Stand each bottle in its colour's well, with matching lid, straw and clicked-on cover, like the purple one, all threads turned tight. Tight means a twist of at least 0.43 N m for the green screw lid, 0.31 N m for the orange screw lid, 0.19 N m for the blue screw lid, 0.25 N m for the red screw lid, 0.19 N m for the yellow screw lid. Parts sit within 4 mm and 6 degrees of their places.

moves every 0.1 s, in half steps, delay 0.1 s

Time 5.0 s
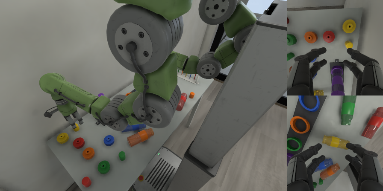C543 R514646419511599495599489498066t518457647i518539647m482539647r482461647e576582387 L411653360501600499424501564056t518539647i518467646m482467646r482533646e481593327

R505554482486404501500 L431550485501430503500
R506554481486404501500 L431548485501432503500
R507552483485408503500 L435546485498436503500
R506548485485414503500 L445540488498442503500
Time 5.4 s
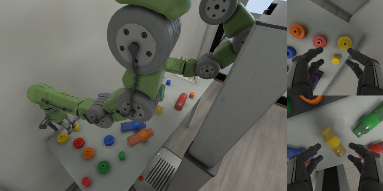C543 R515658415515599494577492563071t518456647i518543647m482543647r482457647e575583388 L396664357501600500402501520062t518539646i518461647m482461647r482539647e469594329

R507538488489432503500 L459530491501456503500
R505524491492456502500 L475518495501472503500
R505510496496478503500 L490506497
L498500499
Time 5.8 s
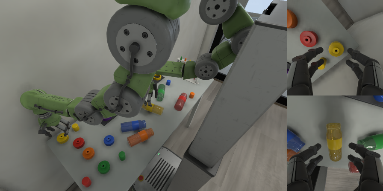C543 R516665413517598493543499590071t518456647i518543647m482543647r482457647e575584388 L388670355501600499400501492062t518539646i518461647m482461647r482539647e460592331

R503500499 L503498499500500500500
hold
hold
hold
hold
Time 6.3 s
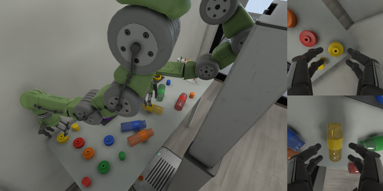C543 R516665413516598493542500591071t518456647i518543647m482543647r482457647e575585388 L388670355501600499400501491062t518539646i518461647m482461647r482539647e459591331

hold
R503498499 L504496497
hold
L503498499
R503500499
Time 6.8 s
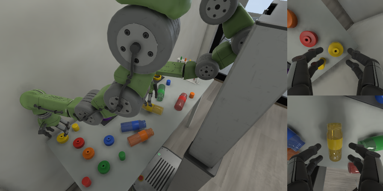C543 R516665413516598493542500591071t518456647i518543647m482543647r482457647e575585388 L388669355501600499400501492062t518539646i518461647m482461647r482539647e459592331

hold
R503508499 L502506501
R503522499 L502520501
R504544497 L502540501501500503500
R501564498499502502500 L502560501
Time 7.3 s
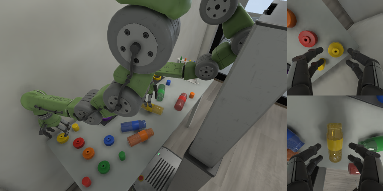C543 R516667413516598493542500591071t518456647i518543647m482543647r482457647e575585388 L388672355501600499400501492062t518539646i518461647m482461647r482539647e459592331

R501566498 L503564502502498501500
R501550498 L502546501
R503528499 L501524498
hold
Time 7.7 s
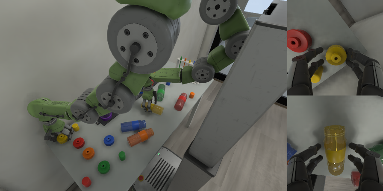C543 R516679412516598492543500590071t518456647i518543647m482543647r482457647e572590389 L388683355500600500400500491062t518539646i518461647m482461647r482539647e455591332

L503500499
hold
hold
R500502500t500506500i500494500m500494500r500506500 Lt500494500i500506500m500506500r500494500
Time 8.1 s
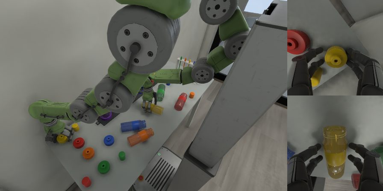C543 R516681412516598492543500590071t518456647i518543647m482543647r482457647e572590389 L388685355500600500400500491062t518539646i518461647m482461647r482539647e455591332

Rt500511500i500489500m500489500r500511500 L502502501t500489500i500511500m500511500r500489500
R503502499t500512500i500488500m500488500r500512500e503514499 Lt500488500i500512500m500512500r500488500e497496501
Rt500504500i500497500m500497500r500503500 Lt500497500i500504499m500504499r500496499
Rt500507499i500489498m500488498r500512498 Lt500488497i500519495m500519495r500481495
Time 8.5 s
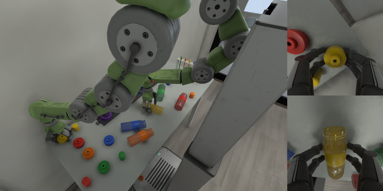C543 R516681412516598492543500590056t518464647i518536647m482537647r482464647e573591389 L388685355500600500400500491048t518531647i518468647m482468647r482532647e455591332

Rt500518495i500473492m500471492r500528492 L501496498t500477492i500533487m500534487r500467487
R500494500t500529490i500459484m500458484r500541484 L501484498t500472489i500540482m500540482r500460482
R500484500r500541484 L504466497i500538483
R503468499 L512442491m500538483
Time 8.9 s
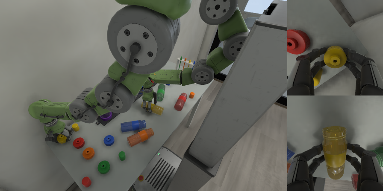C543 R516681412516598492543500590049t518468646i518533646m482534646r482466646e573592389 L388684355500600500400500491039t519528646i518472646m482472646r482528646e455591332

R503454499 L526428478
R503442499 L550436459
R503434499 L569452445
R502438501 L577464440
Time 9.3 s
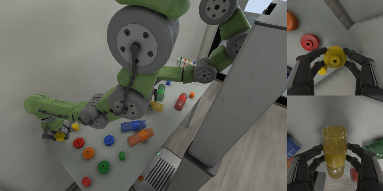C543 R516672412515599492543500590048t518468646i518533646m482534646r482467646e575589388 L393672351499600501400499491039t519527646i518472646m482472646r482528646e466595328

R500448500 L570470443
R500464500 L555480455
R500478500 L534488471
L518494485
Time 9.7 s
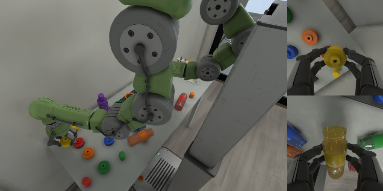C543 R516662412515599492543500590048t518468646i518533646m482534646r482467646e576586387 L406666340499600501400499491039t519527646i518472646m482472646r482528646e482599321

hold
hold
hold
R503498499
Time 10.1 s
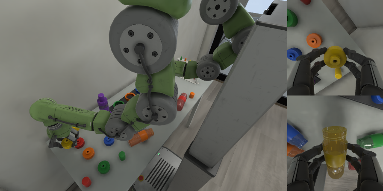C543 R516660412516598492543500590048t518468646i518533646m482534646r482467646e576585388 L409665337500600500400500491039t519527646i518472646m482472646r482528646e484599320

hold
B499498500
B498491500
B495481500
B493471500
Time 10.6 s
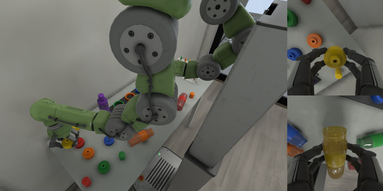C543 R517660413516598492543500590048t518468646i518533646m482534646r482467646e577585388 L410665338500600500400500491039t519527646i518472646m482472646r482528646e485599321

B490461499
B488452499
B486446499
B485441499
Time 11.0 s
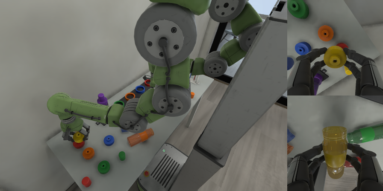C543 R527660420516598492543500590048t518468646i518533646m482534646r482467646e591585397 L420665346500600501400500491039t519527646i518472646m482472646r482528646e499599330

B484437499
B484435499
B484435499
B484436499
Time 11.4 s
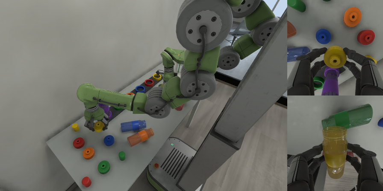C543 R549660436516598492543500590048t518468646i518533646m482534646r482467646e612585413 L442665361500600500400500491039t519527646i518472646m482472646r482528646e520599346

B484438499
B486442499
B487448499
B489456499
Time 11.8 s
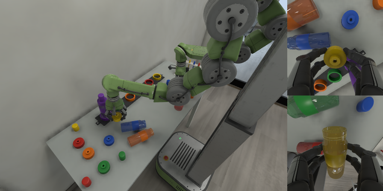C543 R574660454515598492544500590048t518468646i518533646m482534646r482467646e634585429 L467664380500600500400500491039t519527646i518472646m482472646r482528646e542599362

Li501537483m501538483r501462483 B491465499
Li501537483m501538483r501462483 B494474499
Li501537483m501538483r501462483 B496484500
Li501537484m501538483r501462483
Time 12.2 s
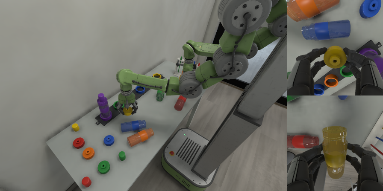C543 R588660464515599492544501590048t518468646i518533646m482534646r482467646e647585438 L480664390499600500400499492039t519527646i518472646m482472646r482528646e555599372

Li501537484m501538483r501462483
Li501537484m501538483r501462483
Li502537483m502538483r502462483
Li502537484m502538483r502462483
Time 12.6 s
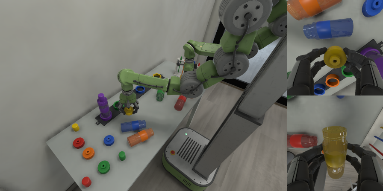C543 R588660464516598492544500590048t518468646i518533646m482534646r482467646e649585439 L481665390500600500400500492039t519527646i518472646m482472646r482528646e556599373

Li502537484m502538483r502462483
Li502537484m502538483r502462483
Li502537484m502538483r502462483
Lt499474489i502537484m502538483r502462483
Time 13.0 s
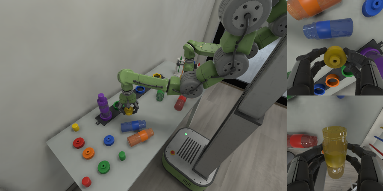C543 R589660464516598492544500590048t518468646i518533646m482534646r482467646e649585439 L481665391500600500400500492039t519527646i518472646m482472646r482528646e556599373

Li502537484m502538483r502462483
Li502537483m502538483r502462483
R499498502502500501500 L505494507500498500500i502537483m502538483r502462483
R494494503506502506500 L512488520500494500500i502537483m502538483r502462483
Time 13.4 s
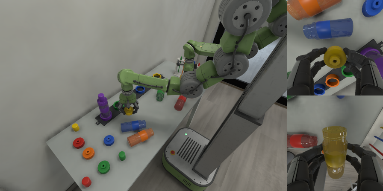C543 R589660464516598492544500590048t518468646i518533646m482534646r482467646e649585439 L481665390500600500400500492039t519527646i518472646m482472646r482528646e556599373

R486490508513504510500e514512496 L521478544500490500500i502537483m502538483r502462483e503498502
R481484514519506515500e521520496 L532470566500484500500i502537483m502538483r502462483e506496506
R472480521525508521500e515512497 L539462583500480500500i502537483m502538483r502462483e513498514
R466476525531510526500 L542458590500480500500i502537483m502538483r502462483
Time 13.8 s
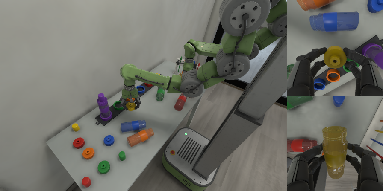C543 R585658466509600500546495588048t518468646i518533646m482534646r482467646e651587439 L485661399500600500401500484039t519527646i518472646m482472646r482528646e558598374

R463476525534510530500 L542458590500480500500i502537483m502538483r502462483
R460478526534510530500 L544458590503478499500i502537483m502538483r502462483
R458482530533510532500 L543460592503478499500i502537484m502538483r502462483
R458482530532510534500 L541458591501480498500i502537484m502538483r502462483
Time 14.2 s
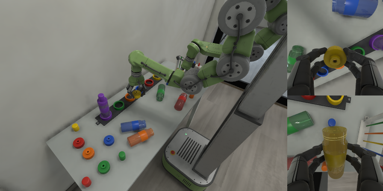C543 R577653473491597523555485582048t518468646i518533646m482534646r482467646e657588439 L493652418499600500405499469039t519527646i518472646m482472646r482528646e559597378

R458486530530510533500 L541458591501480498500i502537483m502538483r502462483
R458488530530508533500 L541458591501478498500i502537483m502538483r502462483
R456490530531508535500 L541458591500478500500i502537484m502538483r502462483
R456494530530508537500 L542458590502480501500i502537484m502538483r502462483
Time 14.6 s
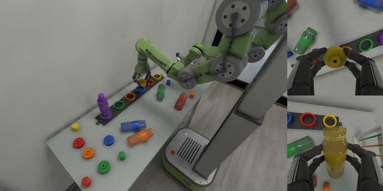C543 R567650480472585545564482575048t518468646i518533646m482534646r482467646e661591440 L502644438500600500411500455039t519527646i518472646m482472646r482528646e557595385

R457496531528508536500 L544460590503480499500i502537483m502538483r502462483
R457500531528506536500 L544462590501478498500i502537483m502538483r502462483
R457502531528504536500 L543464592501478498500i502537484m502538483r502462483
R459504532527504538500 L544468593503480499500i503537484m502538483r503462483
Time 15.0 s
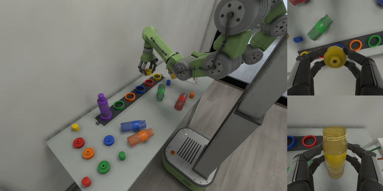C543 R558649486457567561572485568048t518468646i518533646m482534646r482467646e661596442 L510637455499600500418499443039t519527646i518472646m482472646r482528646e554591396

R461508533527504538500 L545470596503480499500i503537484m503538483r503462483
R461512533527504538500 L545474596500480500500i503537484m503538483r503462483
R457514533525502537500 L547478597500480500500i503537484m503538483r503462483
R453516536522500535500 L547482597502480501500i503537484m503538483r503462483
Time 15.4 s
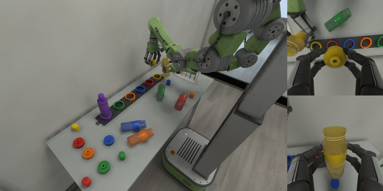C543 R549649494444540573577492563048t518468646i518533646m482534646r482467646e656602442 L519630475500600500428500431039t519527646i518472646m482472646r482528646e553586411

R453516536516500525500 L546486594503480499500t498474489i503537484m503538483r503462483
R457516533 L545490591503480499500i503537484m503538483r503462483
R467512527503500504500 L538492576503484499500i503537484m503538483r503462484
R480508516 L526494553503488499500i503537484m503538483r503462484
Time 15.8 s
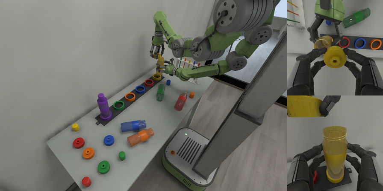C543 R537652503439517577578500562048t518468646i518533646m482534646r482467646e644607443 L530627498500600499440499420039t518527646i518472646m482472646r482528646e554578427

R492504507 L515498527i503537484m503538483r503462484
L505498507i503537484m503538483r503462484
L501498498502500501500i503537484m503538483r503462484
Li503537484m503538483r503462484
